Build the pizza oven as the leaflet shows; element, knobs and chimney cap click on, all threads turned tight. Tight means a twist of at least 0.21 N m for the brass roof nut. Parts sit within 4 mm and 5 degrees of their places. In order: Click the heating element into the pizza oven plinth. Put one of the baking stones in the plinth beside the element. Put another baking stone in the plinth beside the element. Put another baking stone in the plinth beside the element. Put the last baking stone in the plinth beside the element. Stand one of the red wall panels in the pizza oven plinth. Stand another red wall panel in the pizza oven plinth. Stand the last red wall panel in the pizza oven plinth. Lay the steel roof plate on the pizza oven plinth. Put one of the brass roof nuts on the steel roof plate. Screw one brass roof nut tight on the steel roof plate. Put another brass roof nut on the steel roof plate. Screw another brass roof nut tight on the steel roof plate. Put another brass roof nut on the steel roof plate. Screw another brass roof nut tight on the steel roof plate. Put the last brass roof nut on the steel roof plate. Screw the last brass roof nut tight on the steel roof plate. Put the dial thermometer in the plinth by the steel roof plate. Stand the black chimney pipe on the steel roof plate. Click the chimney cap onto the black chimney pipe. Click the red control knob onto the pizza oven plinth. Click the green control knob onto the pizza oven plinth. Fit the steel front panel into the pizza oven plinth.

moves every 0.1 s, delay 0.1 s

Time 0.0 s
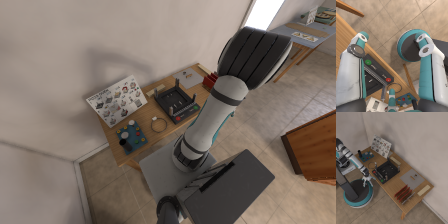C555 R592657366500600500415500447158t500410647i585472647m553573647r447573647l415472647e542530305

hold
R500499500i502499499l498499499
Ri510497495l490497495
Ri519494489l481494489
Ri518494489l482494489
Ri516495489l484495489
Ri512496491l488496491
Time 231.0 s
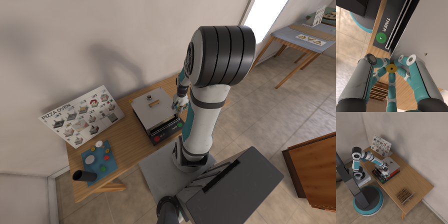C555 R522664372500600501482499598027t500478645i520494644m513518645r489516645l480493645e523527301

R500499500500447500500t500502500r499500500
R500499500500447500500
R501499499500446499500
R501500500500446499500
R500500500500447500500t500502499
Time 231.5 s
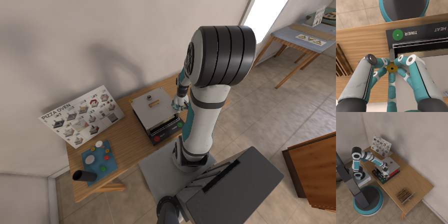C555 R522664372500600501408500538026t500479645i520493645m513518645r488516645l480493645e523527301

R501500500500447500500t500501499
R501499500500446500500
R500499500500446500500t500497502i504499502m500500502r499503502l498500502
R500499499500446500500t500496502m502502501l501501502
R501500500500447499500
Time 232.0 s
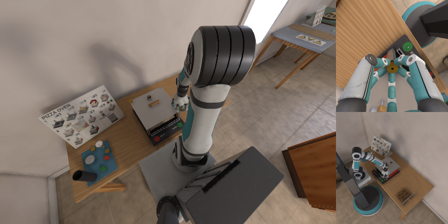C555 R522664372500600500418500443028t500479645i522493646m513518646r487517646l479493646e523528301

R501500500500447499500t500503499i495502498m497495498r503495498l504502498
R500500500500454500500t500501500i499500500m499499500r501499500l501500500
R500499499500490500500t500503500i496501500m498497500r502498500l501500500
R501499499500530500500t500501500i499500500m499498499r502499499l502501499
R501500499500550501500t500506497i491503496m494491495r506491495l510504495
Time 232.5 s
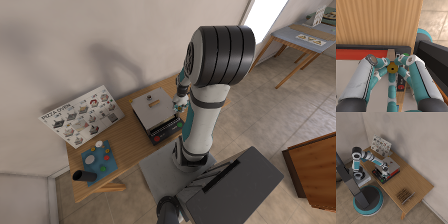C555 R522664372501600500467500406028t500478646i521493646m513518646r487517646l481494646e523528301

R501500500500554501500t500511494i484505491m489486490r510485490l517506490
R501500500500553500500t500512493i483506490m488485489r511483489l519506489
R501499500500553500500
R501499500500554500500m490486490r509484490l517505490
R501499500500554500500
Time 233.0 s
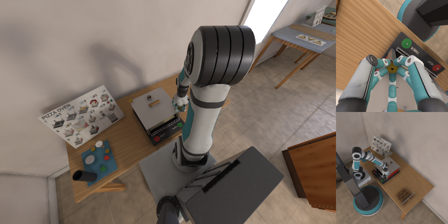C555 R522664372500600500401500483022t500481645i518494645m512516645r491515645l484495645e523528302

R500499500500553500500
R500499500500553500500
R500499500500554500500
R500500500500554500500
R500500500501553500500
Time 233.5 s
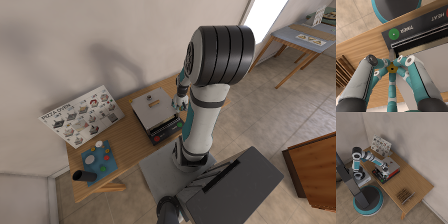C555 R522664372500600500432500573022t500481645i518494645m511515645r491515645l484494645e523528302

R500499500501553500500
R500500500500554501500
R500500500500554501500m491486491r508485490l516507489
R500500500500553500500
R500500500500550500500
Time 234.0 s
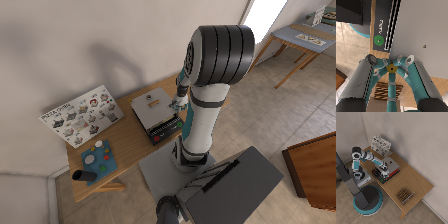C555 R522664372500600500524500597022t500481645i518494645m511515645r490515645l484494645e523528302

R500500501501532500500
hold
hold
R500500501500500501500
hold
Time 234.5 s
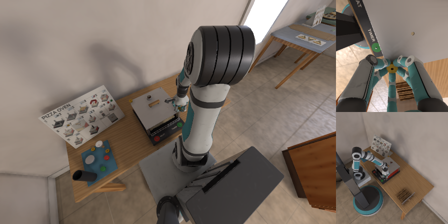C555 R522664372500600500559499581022t500481645i518494645m511515645r490515645l483494645e523528302

hold
R500500501500511500500t500514492i482506488m490484489r510482487l520508487
R500500501500522500500t500517490i478508485m487481486r512479484l523509484
R500501501500527500500l524509484
R500501501501528500500i478508485m487480486l524509483
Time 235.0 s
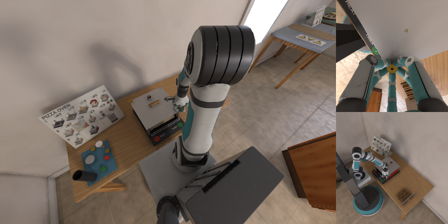C555 R522664372500600500575500567021t500481645i518494644m511515644r490515645l484494645e523528302

R500501501501528500500r512479484
R500501501500527500500
R500500501500527500500
R500500501500528500500
R500501501500528500500
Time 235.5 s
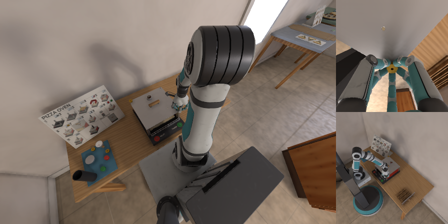C555 R522664372500600500598500521021t500481645i518494644m511515645r490514645l484494645e523528302

R500501501500528500500
R500500501501528500500
R500500501501528500500
R500501502500528500500
R500501502500527500500
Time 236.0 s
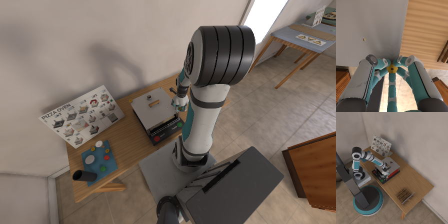C555 R522664372500600500595500469021t500481645i518494644m511515645r490515645l484494645e523528302

R501500501500527500500
R501500501501528500500
R501501501501528500500t500517490m488480486r511477484
R501500501500528500500
R501500501500528500500i479511485m486482486r509476483l525505483
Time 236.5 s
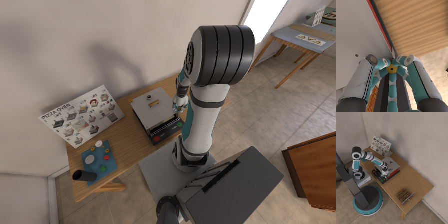C555 R522664372500600501568500426021t500481645i516491644m513513645r492516645l483497645e523528302

R501500501500528500500i480513485m485484486r507475483l526503483
R501500501501528500500i481514485m484485486r506474483l527501483
R501500501501526500500
R501500501500517500500i481515486m483485487r505473484l527500483
hold
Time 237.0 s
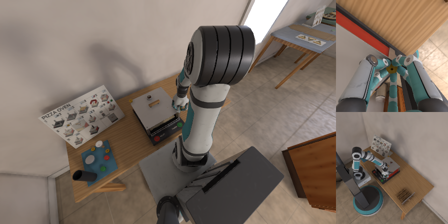C555 R522665372500600501525500403021t500481644i516490644m513512644r493516644l483497645e523528302

Ri482516486m483486487l527499483
Ri482517485r504472483
Rt500513493i484509490m487488491r507479488l522500488
R501498501500497500500t500504498i495504497m496496497r502492497l508500497
R501497501500494500500t500499500i500499500m501500500r501500500l500501500
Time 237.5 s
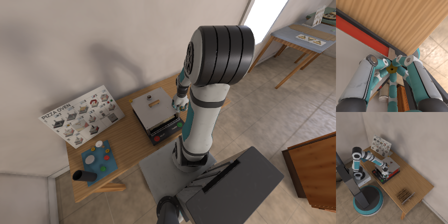C555 R522664372500600500523500403021t500481645i516491644m513513645r492516645l483496645e523528302

R501498501501493500500r500501500
R501498501501490500500t500500499i500500499m500500499l500500499
R501498501500474500500t500499499i501500499m500500499r500500499l500500499
R501499500500458500500m500499499
R500500500500450500500r501499498l501500499
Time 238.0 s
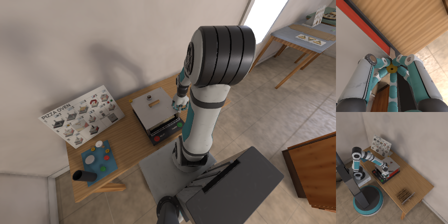C555 R522664372500600500552500415026t500479644i518490644m514515645r491519646l480496646e523528301

R500500499500448500500t500501500i500500501
R501499500500448500500i499500500l502501498
R501499500500448500500t500497503i505502503m500504502r496500501l500498501
R501500500500448500500t500495503i502503503l498497502
R501500500500448500500i500503502l498498501
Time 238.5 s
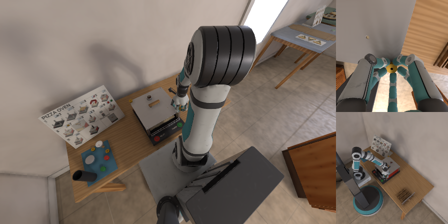C555 R522664372500600501600500494028t500478646i520491645m514516646r489519645l479494646e523527301

R501500500500449500500t500502499i498502499m497498499r500498500l503501499
R500500499500453500500t500510496i490504494m492490494r507490495l512504494
R500500499500475500500t500515492i484506489m488484489r511484490l519506489
R501500500500499500500t500514493i483505490m489485490r511485490l519507489
R501499500500506500500t500511494m490485490l517508490
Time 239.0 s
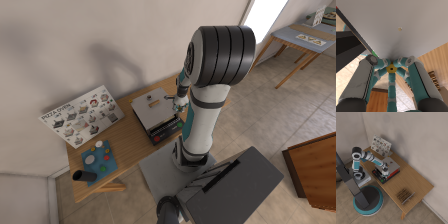C555 R522664372500600501581500559022t500481645i517495644m511515645r489515644l482493645e523528301

Ri485504491r509487491
R500499500500501500500
Rm489486490
hold
R500499500500502500500t500513493i481505489m487483488r510484489l519508488
R501499500500511500500t500516491i478506486m485480485r512481486l523510485
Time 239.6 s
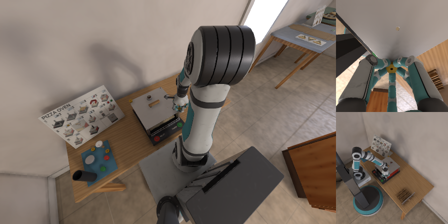C555 R522664372500600500583500555022t500481645i517495644m511515645r490515644l482493645e523528302

R501500500500520500500i478507485m485480484r513480485l524510484
R500500500500525500500t500517490i478508485r512480485
R500500500500526500500m484481484r510479485l524507484
R501500500500526500500i480511485r509478485l526504483
R501500500500526500500i481513485m482484484r507476485l527501483
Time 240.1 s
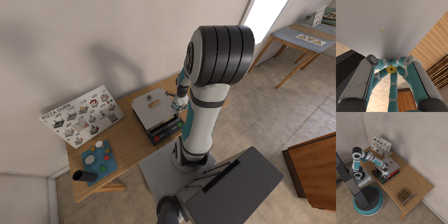C555 R522664372500600500598500519020t500482644i514491643m513512644r494517644l481498645e523528302

R500500499500526500500i482516486m481486485r505476485l528498483
R500499499501525500500i483518486m480487485r503475486l528495483
R500499499501519500500i484519486m479488485r502474485l528494483
R500499500500513500500
R500499500500510500500i484521486m478488485r501473485l529492483
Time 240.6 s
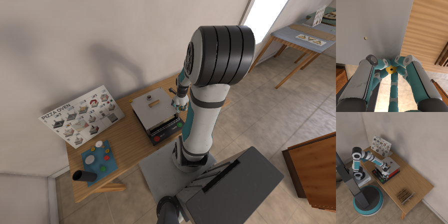C555 R522664372500600500598500479020t500482644i514489643m513510644r495518643l481499644e523528302

R500499499500497500500i485522486m478489485r500472485l529491483
hold
Ri484523485m478489485r500472485l529491483
R500500499
Ri485523485r500471484l529496482
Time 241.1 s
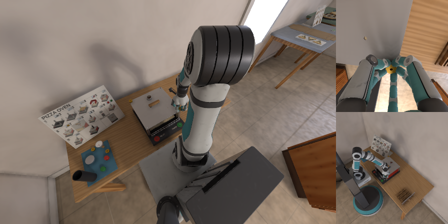C555 R522664372500600500598500481019t500482644i515492644m510513644r493517644l481493645e523528302

R500499499500499500500t500509496i489509493m490491493r504485492l517501492
R500498498500497500500t500501499i498499499m501498499r502499499l502502499
R500498498501496500500t500499500i500498500m502499500r502501500l500502500
Rm502499500r501501500l500501500
R500499499t500500499i500499499m501499499l500501499
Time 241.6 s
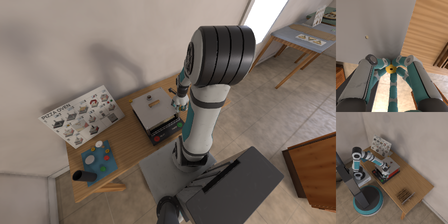C555 R522664372500600501599500485023t500480645i517491644m511515645r492518645l480492646e523528301

Rt500499499i500499499m501500499r499500499l499500499
Rt500497499i502499499m502502499r498502499l496500499
Rt500496500i503499499r498502499
Rt500498501i502499500r498502500
Rt500499501i504500501m502503501r497502501l498499501
Rt500498501i505501502m502504502r495501502l498499501
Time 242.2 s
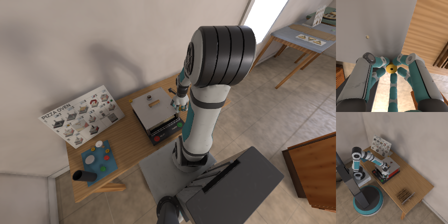C555 R522664372500600501599500485030t500476645i519490643m514517644r490521644l476492645e523527301

Rt500497501i506501502m502504502r495501502
Ri505501503m502504502r496501502
Rt500498501i503500502r497501501l499500501
R501498500i502500501l499500501
R501492500t500499501
R500483499
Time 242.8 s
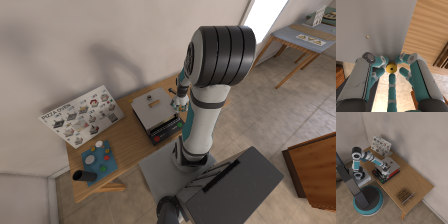C555 R522664372500600501599500485039t500473646i526491647m516522646r484522646l474492646e523527301

R497471498500499500500
R492463496499497500500
R480467491500493500500
R466478486500487501500
R454493481499481501500
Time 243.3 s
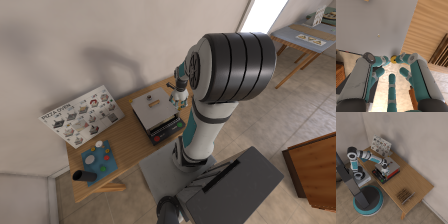C555 R519651371501600501599500489039t500472647i526491647m517522646r484522647l474492647e523526288

R446505479499477501500
R442510477500474501500
R442510476500471501500
R442510476499469502500
R442511476499467502500
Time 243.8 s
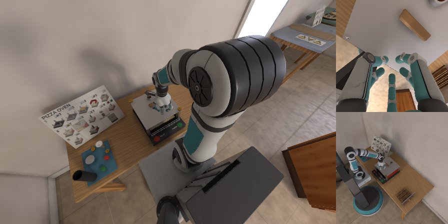C555 R489650359500600501594500534039t500472647i526491647m517522646r484522647l474492647e523525285

R441511477499466502500
R441511476499465502500
R441510477498463502500
R442510477498463502500
R441511477499463502500
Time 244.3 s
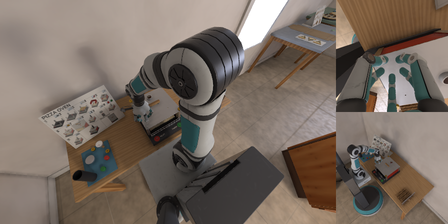C555 R457656347499600499555502583039t500472647i526491647m517522646r484522647l474492647e513527293

R441511476499462502500
R441510476499462501500
R442510477499463501500
R442510477498464501500
R442511476498464501500
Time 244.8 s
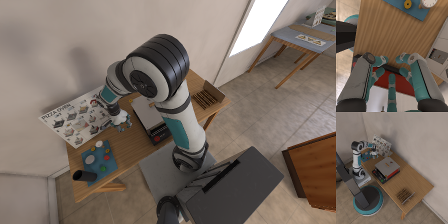C555 R426661334500600497490503599039t500472647i526491647m517522646r484522647l474492647e494532299

R441511476499465501500
R442510476499467501500
R442509477499469501500
R442509477499471501500
R443510477500473501500
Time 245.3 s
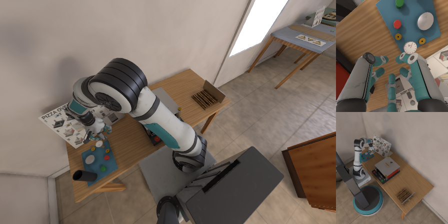C555 R394667322503600495433506574039t500472647i526491647m517522646r484522647l474492647e471545300

R446511477500476501500
R453516480500481500500
R464521485499486500500
R480523491499492501500
R492520496500497502500
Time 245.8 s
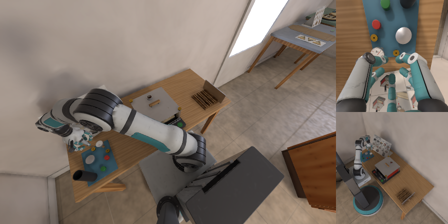C555 R368674312506600496410507543039t500472647i526491647m517522646r484522647l474492647e452565297

R499511499
R501503500
R502500500500500500500
hold
hold
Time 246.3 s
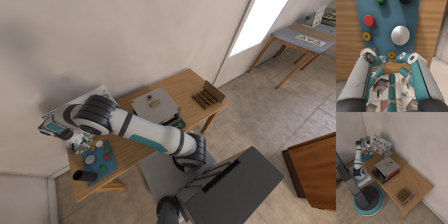C555 R364681310505600496408506539039t500472647i526491647m517522646r484522647l474492647e449569296

hold
hold
hold
R502498500
hold
R502498500
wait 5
R501505500
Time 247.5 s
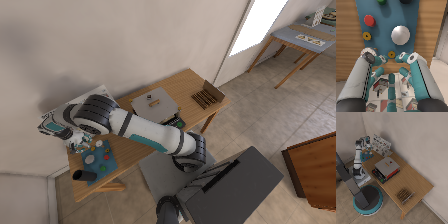C555 R365681310505600496408506539039t500472647i526491647m517522646r484522647l474492647e450569296

R501512500
R501524500
R501533500
R502536500
R502530500t500502500i499501500m499499500r501499500l502501500
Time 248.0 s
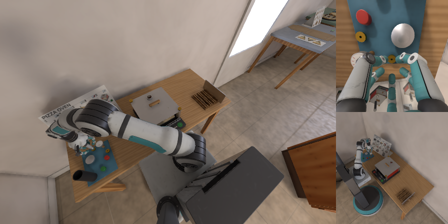C555 R364693310505600496408506539039t500472647i526491647m517522646r484522647l474492647e447574297

R502521500t500505500i495502500m497497500r503496500l505502500
R501513499t500505500
R501506499t500505500i495502500m497496500r503496500l505501500
Rt500501500i495502500m497496500r503496500l505501500
Rt500499500m497496500
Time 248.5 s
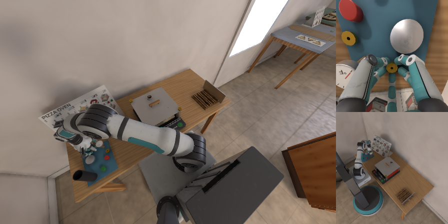C555 R365702310505600496408506539029t500478647i522493647m514519647r487518647l479493647e444581298

Rt500504499i495502498m497496498r503496498l506502498
Rt500510496i490503494m494492494r506491494l511504494
R501497500t500514493i484505490m490487490r510486490l517506489
R501492500i484505490m490486490
R501484500t500512494i485505491m491487492
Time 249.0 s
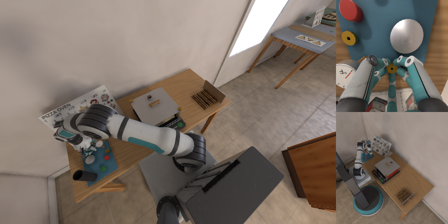C555 R365702310505600496408506539022t500481646i518494645m511516645r489515645l483494646e444580298

R502470500l515505491
R502457500
R505450503m492486491
R509451507500498500500
R520462518500494500500
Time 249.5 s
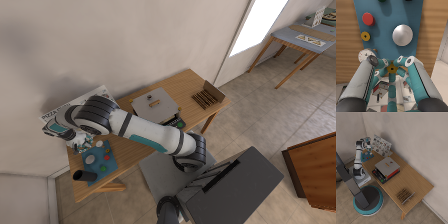C555 R366682311505600496408506538022t500481646i518495645m511516645r490515645l483494645e449570297

R531474529501490500500
R540482538501486500500
R544484542500484500500
R545485543500482500500l514506491
R546486543500481500500
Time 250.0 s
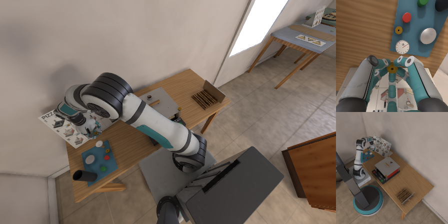C555 R384670329504600498401505516022t500481646i518495645m511516645r490515645l483494645e462554302

R546486543501479500500
R545486543501478500500
R545485543500477500500
R546485543500477500500
R546486543500476501500
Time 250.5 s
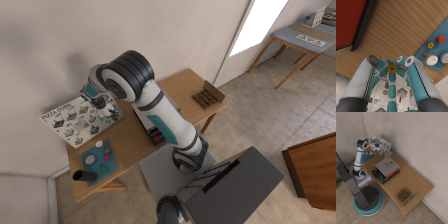C555 R408663352504600500403504476022t500481646i518495645m511516645r490515645l483495645e477544309

R545486543501476501500
R545486543501475500500
R545486543500475500500
R546486543500476500500
R546485543500476500500
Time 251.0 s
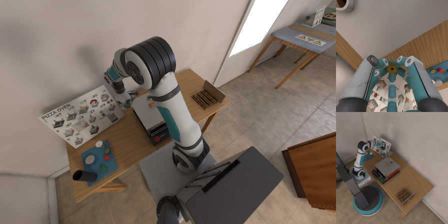C555 R432656376502600501423502436022t500481646i518495645m511516645r490515645l483495645e490539314

R546485543500476500500
R545486543500476500500t500512494m493485492l514507492
R545486543500477500500
R545486543500478500500
R546486543500479500500
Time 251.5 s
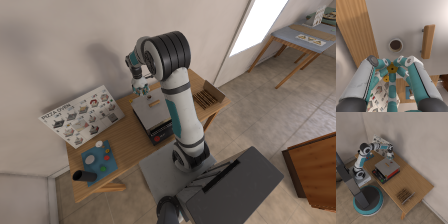C555 R456649399501600500457501409022t500481646i518494645m512516646r490516645l483495645e500538320

R545487543500481500500
R544487542500483500500
R542490540500484500500i486506492m491486491r507485492l514505492
R537503534500487500500
R529517527500491500500
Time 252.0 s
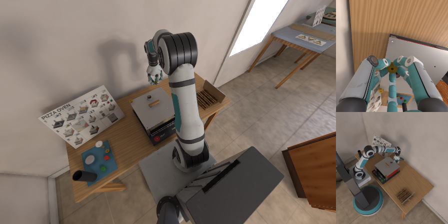C555 R479643421500600500489500401022t500481646i518495645m512516646r490516645l483495646e507542330

R517523516501495500500
R508521507501497500500
R502512500
R501504499
hold
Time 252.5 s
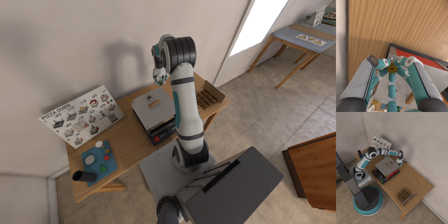C555 R485653427500600500497500400022t500481646i518495645m511516646r490515646l483495646e509547338

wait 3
R500499499
R500499498
Rt500512493r508486491
R500499499
hold
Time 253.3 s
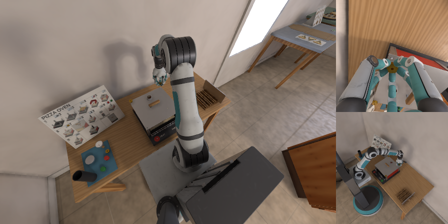C555 R485653427500600500497500400022t500481646i518495645m511516646r490515646l483495646e509547338

hold
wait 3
R501506500
R500514500
R500518500
R501516500
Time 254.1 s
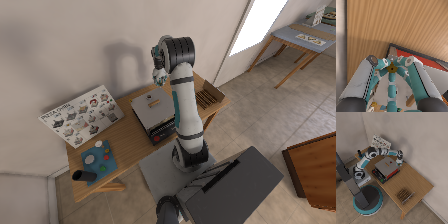C555 R485656428500600500497500400022t500481645i518495645m511516646r490515646l483495646e509548339

R501511499
R501507499
R501505499
R501504499
R501502499m492484490r509486490l513506492
